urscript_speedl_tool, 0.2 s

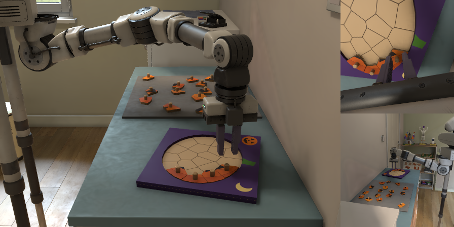R 126 386 720, 0 100 0, 99 0 13, 22. Base. Camera 1229, 0 38 92, 100 1 0

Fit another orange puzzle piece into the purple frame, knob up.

speedl(in_tool([0.200, 0.064, -0.067, 0.00, -0.05, -0.35]), a=5)
rq_move(182)
set_base([0.000, 0.000, 0.00])
